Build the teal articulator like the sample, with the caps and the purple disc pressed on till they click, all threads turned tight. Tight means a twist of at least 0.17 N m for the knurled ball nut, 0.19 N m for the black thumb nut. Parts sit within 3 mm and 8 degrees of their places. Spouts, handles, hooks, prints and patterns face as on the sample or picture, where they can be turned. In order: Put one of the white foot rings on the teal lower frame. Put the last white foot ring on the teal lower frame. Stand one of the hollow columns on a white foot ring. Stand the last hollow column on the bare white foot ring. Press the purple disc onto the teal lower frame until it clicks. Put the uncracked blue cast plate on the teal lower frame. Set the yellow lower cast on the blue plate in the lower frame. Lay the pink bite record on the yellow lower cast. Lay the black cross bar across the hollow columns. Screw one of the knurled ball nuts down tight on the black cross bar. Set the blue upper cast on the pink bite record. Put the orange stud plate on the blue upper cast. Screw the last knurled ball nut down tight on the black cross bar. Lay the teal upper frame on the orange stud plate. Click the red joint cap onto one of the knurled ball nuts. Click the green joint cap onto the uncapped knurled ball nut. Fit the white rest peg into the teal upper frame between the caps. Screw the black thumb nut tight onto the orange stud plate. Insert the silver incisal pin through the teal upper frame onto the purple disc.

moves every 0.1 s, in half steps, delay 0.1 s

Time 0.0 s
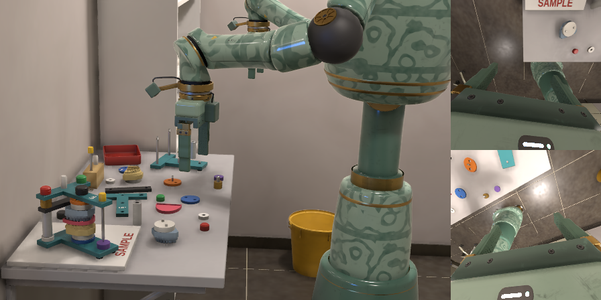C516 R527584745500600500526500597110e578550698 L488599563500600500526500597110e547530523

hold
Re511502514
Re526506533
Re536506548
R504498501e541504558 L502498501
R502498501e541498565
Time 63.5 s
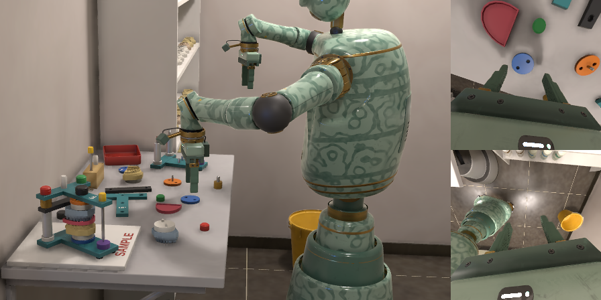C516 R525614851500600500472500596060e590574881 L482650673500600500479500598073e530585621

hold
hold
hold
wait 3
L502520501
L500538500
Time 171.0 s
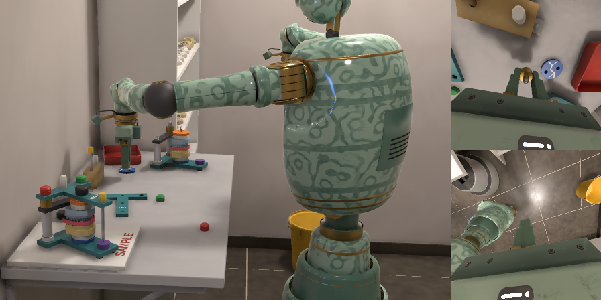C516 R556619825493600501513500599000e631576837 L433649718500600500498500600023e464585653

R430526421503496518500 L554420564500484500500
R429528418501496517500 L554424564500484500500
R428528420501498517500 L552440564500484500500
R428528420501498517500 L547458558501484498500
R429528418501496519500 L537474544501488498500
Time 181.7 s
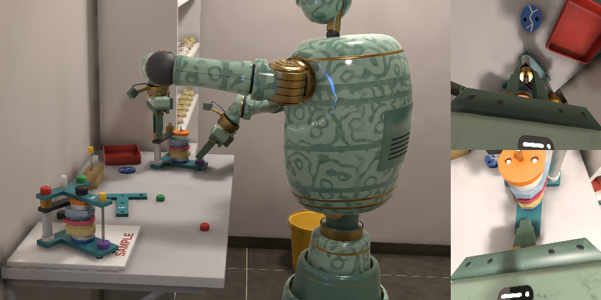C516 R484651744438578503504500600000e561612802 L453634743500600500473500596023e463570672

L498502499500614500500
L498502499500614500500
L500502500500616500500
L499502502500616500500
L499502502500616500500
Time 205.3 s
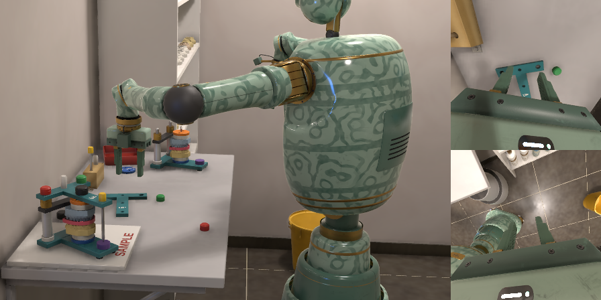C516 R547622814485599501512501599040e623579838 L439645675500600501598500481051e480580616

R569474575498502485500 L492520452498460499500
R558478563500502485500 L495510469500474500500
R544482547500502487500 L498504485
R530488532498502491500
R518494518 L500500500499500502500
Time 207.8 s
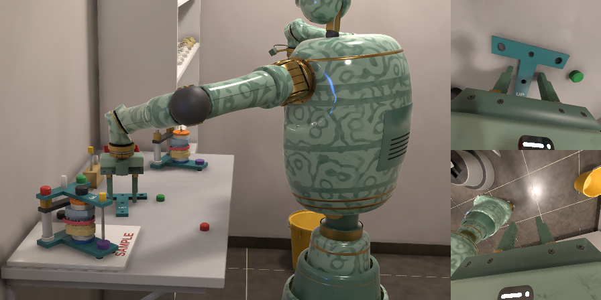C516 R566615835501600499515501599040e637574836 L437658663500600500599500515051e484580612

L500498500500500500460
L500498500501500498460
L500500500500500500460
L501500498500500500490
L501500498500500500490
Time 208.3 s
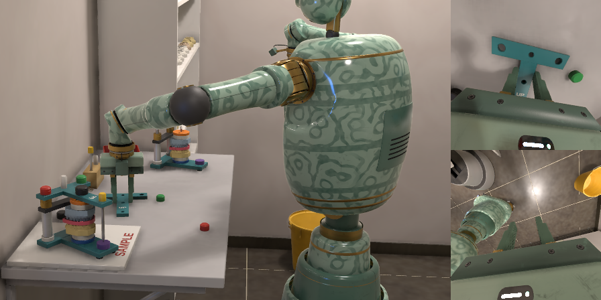C516 R566615835501600499515501599040e637574836 L437658663500600500599500515030e483580613

L501500498500500500490
hold
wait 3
L501488504
L504474514500496500500
L512462535500486500500
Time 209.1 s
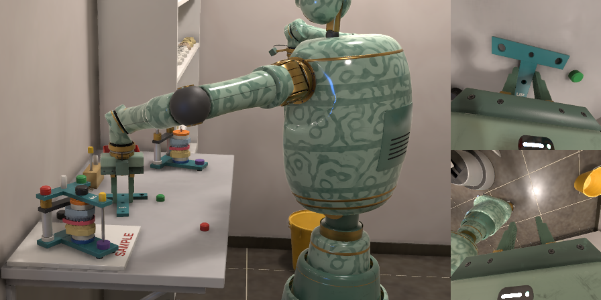C516 R566615835501600499515501599040e637574836 L437658663500600500599500515030e484580612

L522454559500478500500
L525450576500474500500
L527448583501472498500
L529446586501470498500
L529444586500468500500
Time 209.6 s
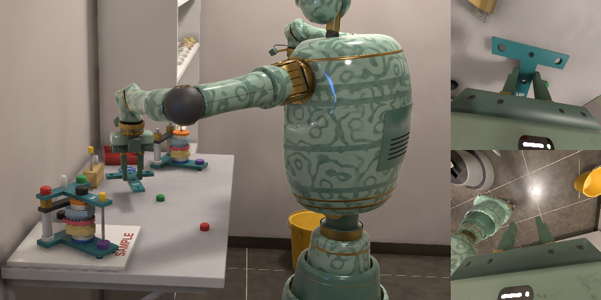C516 R566615835501600499515501599040e637574836 L442646680500600500594500534030e479581618

L529444586500468500500
L529444586500468500500
L529446586500468500500e465486569
L529446586500468500500e466474571
L529448586500468500500e469474574
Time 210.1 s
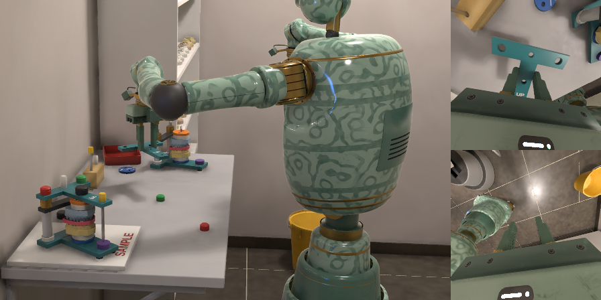C516 R566615835501600499515501599040e637574836 L450631703500600500580500560030e470581634

L530454588500468500500
L532468595501466498500
L533484598500464500500
L533492598502464501500
L532494595502466501500
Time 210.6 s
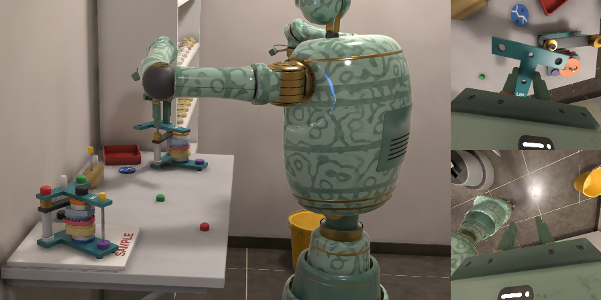C516 R566615835501600499515501599040e637575836 L458621729500600499557501582030e463574657

L529496586502468501500
L526498575502472501500
L517498553502480501500
L512498531502488501500
L505498512
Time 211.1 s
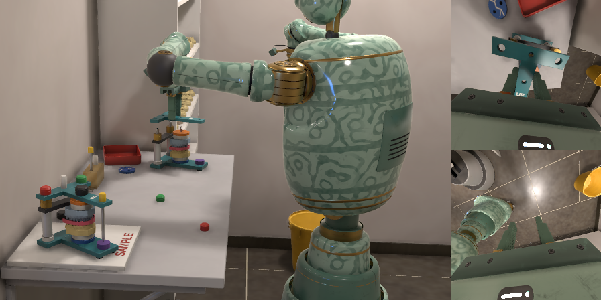C516 R566615835501600499515501599040e637575836 L465620750500600499533500595030e463570678

L501498502
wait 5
L501498498
hold
L501498498
hold
hold
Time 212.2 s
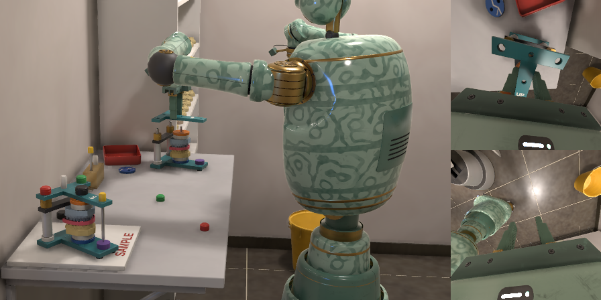C516 R566615835501600499515501599040e637575836 L466620752500600500531500595030e464570679

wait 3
L500510500
L500522500
L500522500
L500518500
L502514501
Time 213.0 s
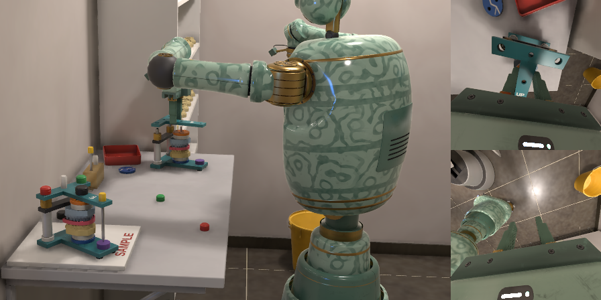C516 R566615835501600499515501599040e637575836 L466625752500600500531500595030e464572680

L500510500
L500506500
L501506498
hold
hold
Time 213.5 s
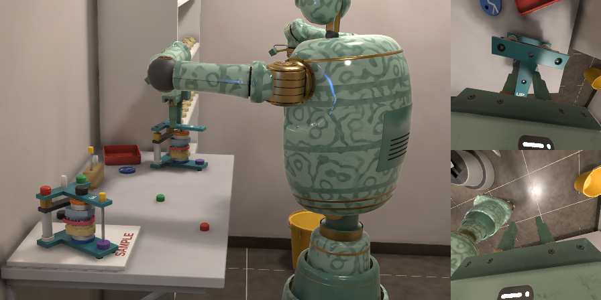C516 R566615835501600499515501599040e637575836 L466628752500600500531500595030e463574680

hold
L500504500
L500512500
L501512498
L501506498
L502502499
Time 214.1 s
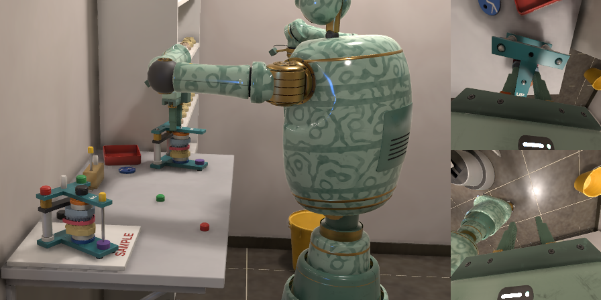C516 R566615835501600499515501599040e637575836 L465630752500600500531500595030e463576680

hold
hold
L500500500
L500500500498502499513
hold
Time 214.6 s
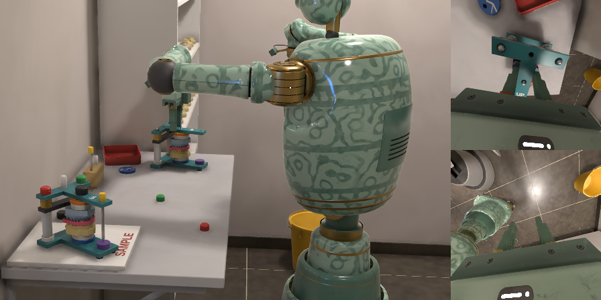C516 R566615835501600499515501599040e637575836 L466630752500600500531500595031e463576679

L500500500500500500500
hold
hold
hold
L501478498e501494498
L503458490
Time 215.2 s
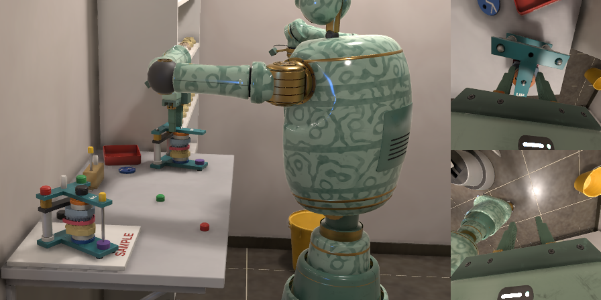C516 R566615835501600499515501599040e637575836 L466630752500600500531500595043e463576680

L511458455500506500500
L518474418500512500500
L521494396500514500500
L523512390499516498500
L525522390499516498500
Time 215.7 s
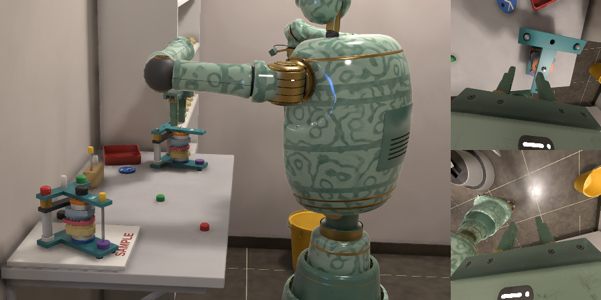C516 R566615835501600499515501599040e637574836 L469623737499600501538500593043e462572665

L525524390498516499500
L525524389498516499500
L525524389499516498500
L525524390499514498500
L525524390498514499500
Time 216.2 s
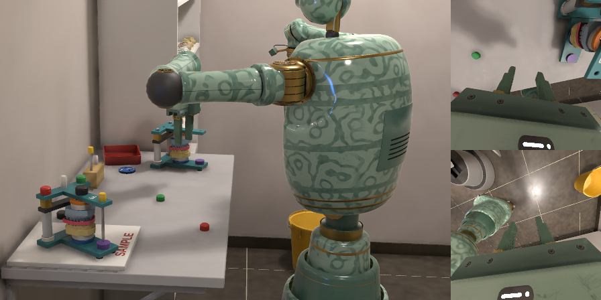C516 R566615835501600499515501599040e637574836 L475629708500600501551499586043e469576635

L525524389498516499500
L525524389498516499500
L520524398499514498500
L513514437499508498500
L504504478
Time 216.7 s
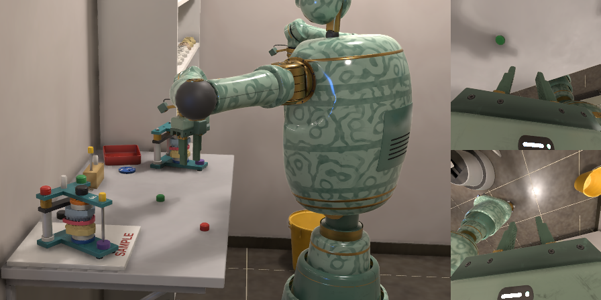C516 R566615835501600499515501599040e637574836 L481636678500600500562500578043e489576607

hold
hold
hold
L489502482500504500500
L474506463499506502500
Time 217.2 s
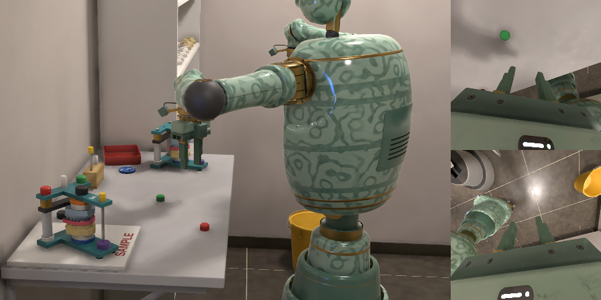C516 R566615835501600499515501599040e637574836 L481636676501600500563500577043e492575605

L456512437499506502500
L449516418500510500500
L469520403502512501500
L494522396502514501500e595494455
L512522391499516502500e601500461
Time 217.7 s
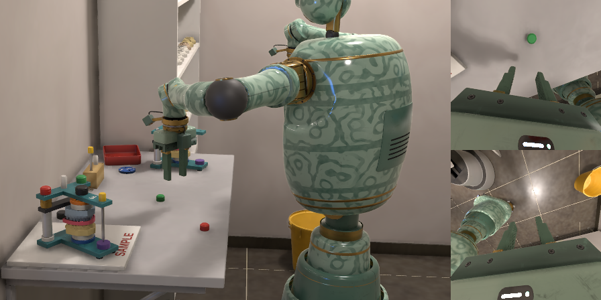C516 R566615835501600499515501599040e637574836 L471640658500600500569500572043e506572595

L525522395499516502500e605502469
L545520405500514500500e609504478
L563518416500514500500e617504485
L571516436500512500500e611500493
L571512452498510501500e598498502
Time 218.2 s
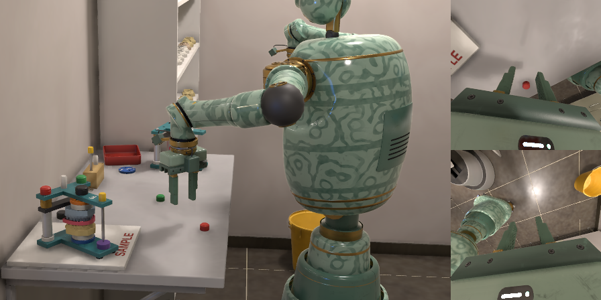C516 R566615835501600499515501599040e637574836 L481646630500600501579500562043e537573588

L553508468498506499500e569498506
L533506481e543492504
L516502490e516488503
L503500497500500500500e502490501
Le498498499
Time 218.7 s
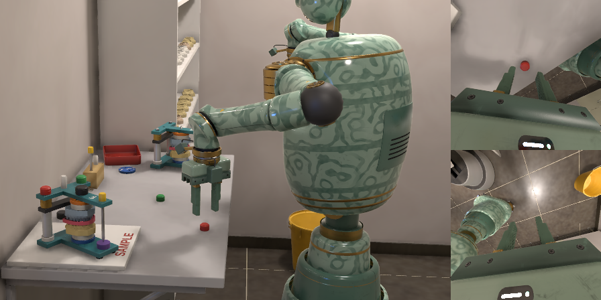C516 R566615835501600499515501599040e637574836 L493648622500600500582500558043e554572589

L500500500
hold
hold
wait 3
L501514498e492494500
L499528498e482490499
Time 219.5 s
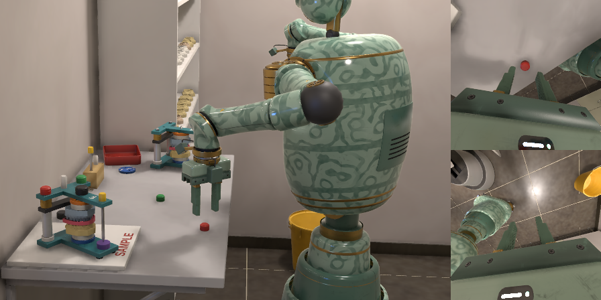C516 R566615835501600499515501599040e637574836 L493649622500600500582500558043e553572588

L499534498e475488499
L498534499e473486498
L500528500e475490499
L501520498e484494499
L500510500
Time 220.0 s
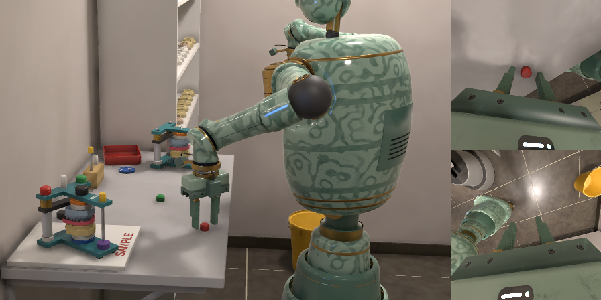C516 R566615835501600499515501599040e637574836 L493657622500600500582500558043e547569588

hold
hold
L500500500500500500460
L501500498500500500460
L501500498500500500469
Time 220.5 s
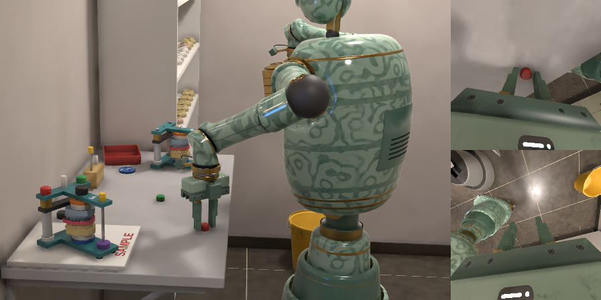C516 R566615835501600499515501599040e637574836 L493658622500600500582500558022e546568588

hold
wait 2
L496486507
L489476517
L471474539
L452476563e420504501
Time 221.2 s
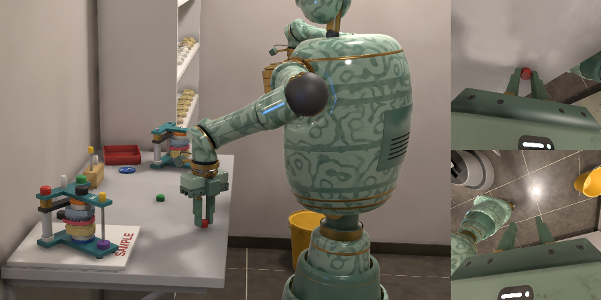C516 R566615835501600499515501599040e637574836 L492656624500600500582500558022e545567588

L439474578e400514507
L435472583e390514517
L439472586e390514525
L442472589e392514534
L451470594e398518540
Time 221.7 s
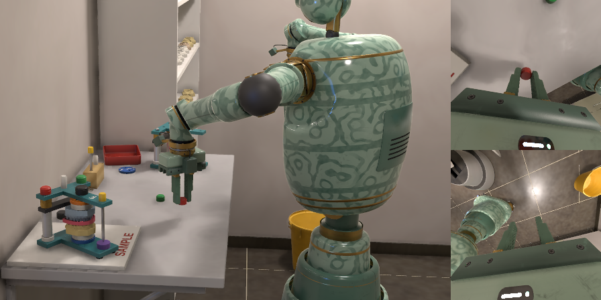C516 R566615835501600499515501599040e637574836 L476649644500600500582500558022e518569591

L460470599500500500500e403524546
L464468600
L466468600
L467470603
L467470603
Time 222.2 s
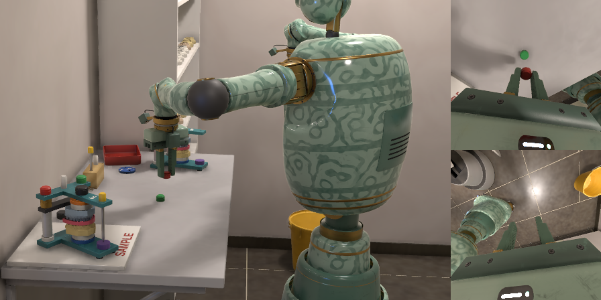C516 R566615835501600499515501599040e637574836 L464640671500600500582500558022e491575605

L466470600
L466470600
L468468601e442502595
L470468602499502502500e449492600
L477470604
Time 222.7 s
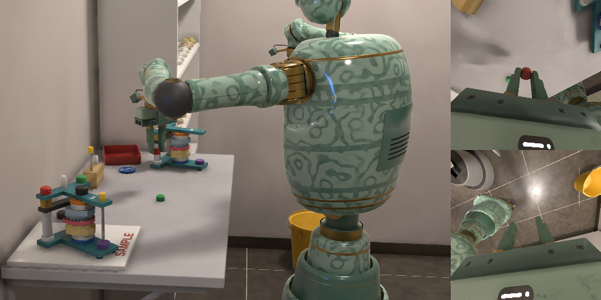C516 R566615835501600499515501599040e637574836 L455632699501600500582499558022e472579629

L487470605
L495470607
L502470605
L505474595
L504480583
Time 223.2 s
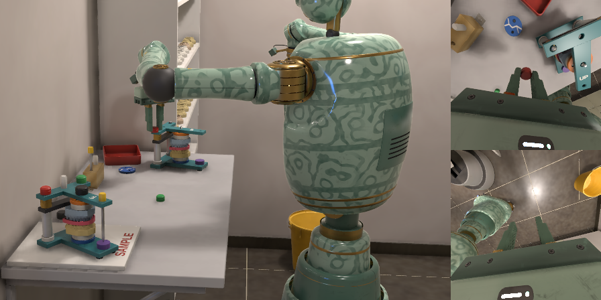C516 R566615835501600499515501599040e637574835 L452624729500600499582500557022e463576658

L501488559
L500494535
L500498515
hold
hold
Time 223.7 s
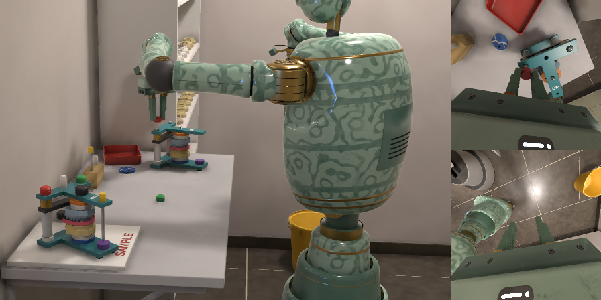C516 R566615835501600499515501599040e637574835 L452621743500600500582500557022e463574672

hold
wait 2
L500512500
L500524500
L500526500
L501520498
